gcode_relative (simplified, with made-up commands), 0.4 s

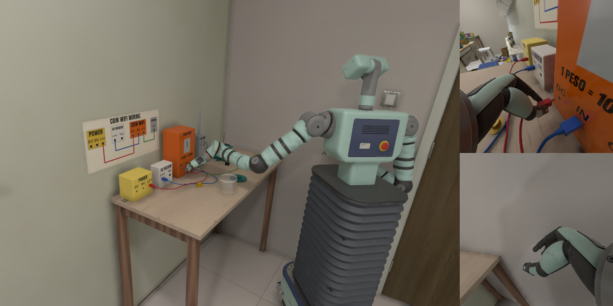R 362 -61 141, 56 66 -50, 77 -64 0, 17, tips 13 19 104, 13 60 105, 5 37 63. L 308 780 55, 40 48 -78, 77 -64 0, 4, tips 14 -26 105, 13 -48 105, 6 -37 53. Base. Camera -1026 854 641, 92 -21 -33, -20 -98 7

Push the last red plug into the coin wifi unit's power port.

T1 G91 G1 X0.0 Y0.0 Z0.0 A0.0 B0.0 C0.0 S16.5
T2 G91 G1 X5.1 Y6.2 Z0.3 A0.0 B0.0 C0.0 S0.0
